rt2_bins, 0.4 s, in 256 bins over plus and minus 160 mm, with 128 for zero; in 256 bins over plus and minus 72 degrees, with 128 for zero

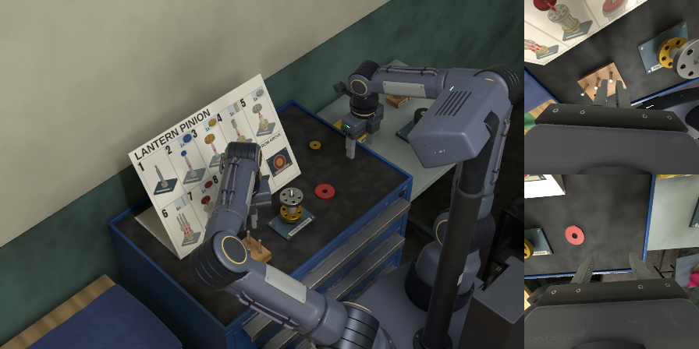R 416 -247 121, 0 0 -100, 0 -100 0, 65. L 448 122 97, 0 -1 -100, -54 -84 1, 15. Base. Camera -466 896 1504, 52 -47 -72, -69 -72 -3

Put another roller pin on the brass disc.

0 128 128 128 128 128 128 104 129 128 114 128 128 128 221 128 128 128
